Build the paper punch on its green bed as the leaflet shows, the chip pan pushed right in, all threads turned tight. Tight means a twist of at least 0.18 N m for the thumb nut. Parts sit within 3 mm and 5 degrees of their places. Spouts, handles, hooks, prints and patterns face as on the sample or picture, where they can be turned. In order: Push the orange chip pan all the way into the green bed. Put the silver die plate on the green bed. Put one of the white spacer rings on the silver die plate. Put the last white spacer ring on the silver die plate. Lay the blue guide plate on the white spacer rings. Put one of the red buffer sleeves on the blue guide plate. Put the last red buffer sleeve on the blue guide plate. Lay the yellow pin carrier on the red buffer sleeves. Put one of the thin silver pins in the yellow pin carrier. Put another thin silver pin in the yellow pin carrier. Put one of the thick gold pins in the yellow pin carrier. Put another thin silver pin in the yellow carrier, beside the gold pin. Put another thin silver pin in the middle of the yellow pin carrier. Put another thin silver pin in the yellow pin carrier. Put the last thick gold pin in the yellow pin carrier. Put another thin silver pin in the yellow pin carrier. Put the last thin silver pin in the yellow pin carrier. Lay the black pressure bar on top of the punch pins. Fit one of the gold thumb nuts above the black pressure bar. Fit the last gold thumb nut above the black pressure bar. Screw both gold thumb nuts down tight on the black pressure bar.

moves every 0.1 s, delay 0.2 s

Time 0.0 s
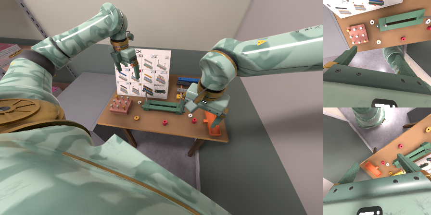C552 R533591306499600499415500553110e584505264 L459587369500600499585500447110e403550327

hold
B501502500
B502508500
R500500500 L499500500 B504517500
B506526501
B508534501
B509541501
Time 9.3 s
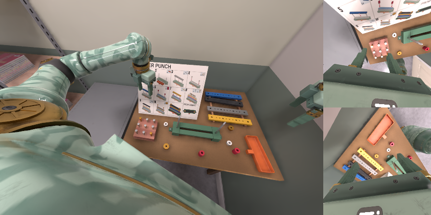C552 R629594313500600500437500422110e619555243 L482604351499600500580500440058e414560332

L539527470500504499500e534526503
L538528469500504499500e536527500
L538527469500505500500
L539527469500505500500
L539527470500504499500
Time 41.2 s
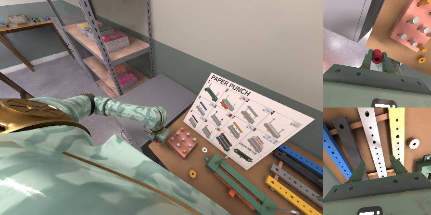C552 R667648254499600500428499431071e627568199 L495644306501600500585500447027e424589323

hold
R499511500500500499500
R499522500
R499530500
R499531500
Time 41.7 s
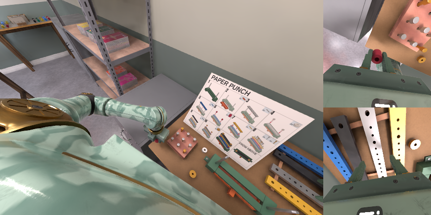C552 R667651254499600500428499430071e627568200 L495644306501600500585500447027e424589323

R499526500
R499519499
R500509499
R500503499
R500500500
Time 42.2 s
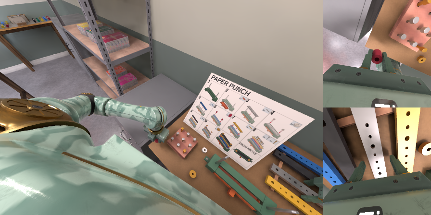C552 R667664254499600500428499430071e624576206 L495644306501600500585500447027e424589323

hold
R500499500500500500460
hold
hold
hold
hold
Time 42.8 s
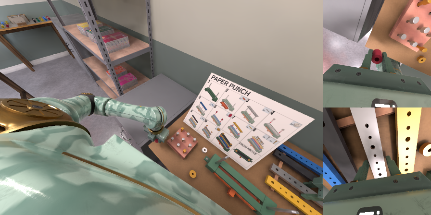C552 R667664254499600500428500430050e624576206 L495644306501600500585500447027e424589323

hold
R500488500
R499475500
R494459501
R486448501e511471474
R475448502500500500500e509470473
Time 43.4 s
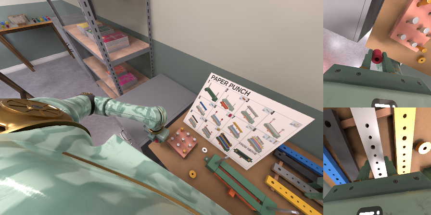C552 R666659254499600500428499430040e624574204 L495644306500600500585500447027e424589322

R465454503
R458460504
R457461504
R456462504
R456463504
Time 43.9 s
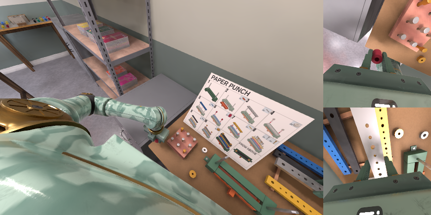C552 R653638255500600499428499431040e628561191 L495644306500600500585500447027e424589323

R454466504
R452471505
R448478505
R446486505
R445493505
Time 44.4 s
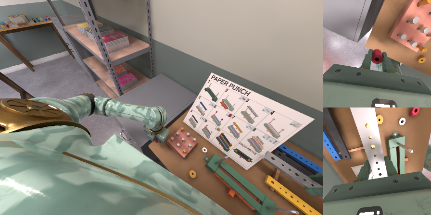C552 R627620257500600499428499431040e629555186 L495644306500600500585500447027e424589323

R445499505
R447504505
R450506505
R462505504
R474503502
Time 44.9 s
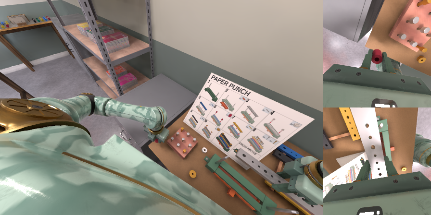C552 R599620259500600499428500431040e629559193 L495644306500600500585500447027e424589323

R487500500
hold
hold
hold
hold
R500501500
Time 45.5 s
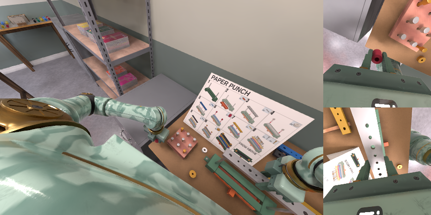C552 R590622260500600499428499430040e629563199 L495644306501600500585500447027e424589323

R500505500
R500506500
R500504500
R499503499
R499503499
hold
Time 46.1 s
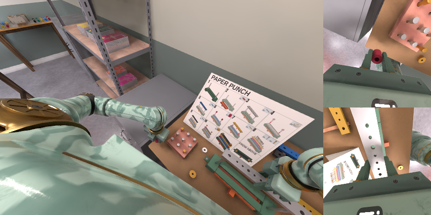C552 R590625260500600499428499430040e628564199 L495644306500600500585500447027e424589322

R500499500
hold
hold
R499507500
R498518500
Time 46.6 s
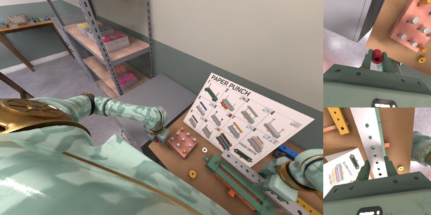C552 R590627260500600499428499430040e628565199 L495644306500600500585500447027e424589322

R498526499
R499528500
R499529500
R499529500
R499529499
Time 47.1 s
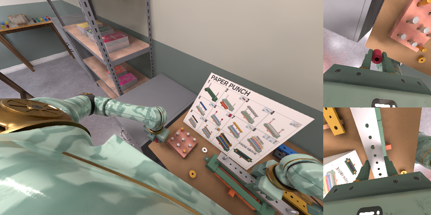C552 R590639260499600499428499430041e626570199 L495644306500600500585500447027e424589323

R499528499
R499523500
R500517500
R500511500
R499507499
